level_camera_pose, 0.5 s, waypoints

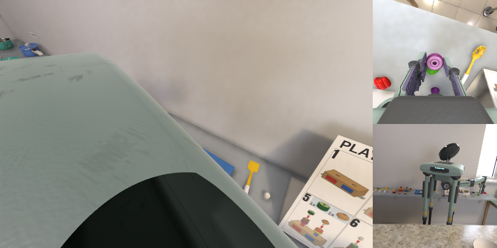R 738 485 -218, 0 100 -1, -93 0 36, 38. Base. Camera 551, 0 70 71, 100 0 0
R684621196500600499407500536038 B500500500

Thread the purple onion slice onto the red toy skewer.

R666610209500600500406500533029
